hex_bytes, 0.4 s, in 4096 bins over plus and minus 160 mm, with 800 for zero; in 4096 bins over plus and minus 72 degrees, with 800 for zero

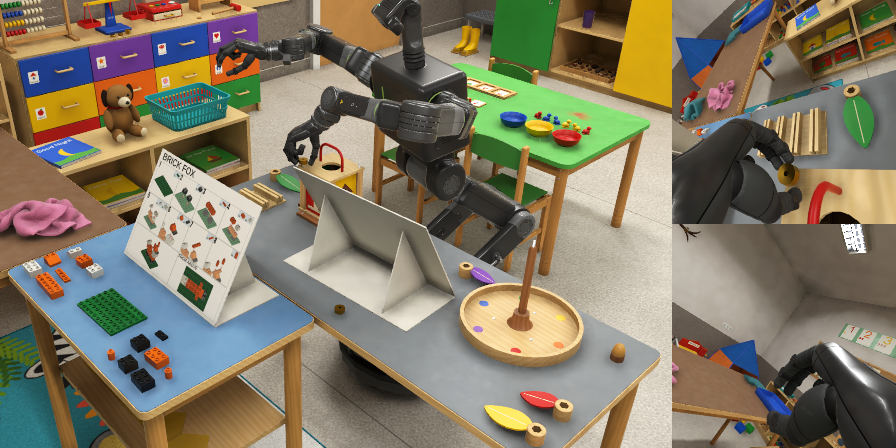R -334 742 2224, -75 64 -15, -63 -77 -12, 26, tips 15 26 124, 24 67 126, 6 67 126, -10 41 66, -21 40 60. L -79 905 1906, 1 100 0, 95 -1 -30, 28, tips 15 -25 124, 24 -68 125, 6 -69 125, -10 -40 66, -22 -40 59. Base. Camera 1812, 1 51 86, 100 -2 0

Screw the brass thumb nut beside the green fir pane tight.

800800800800800800BA380080080080080080080080080080080080080080080080080080880280336CB4B800800800800800800800800800800800800800800800800800800
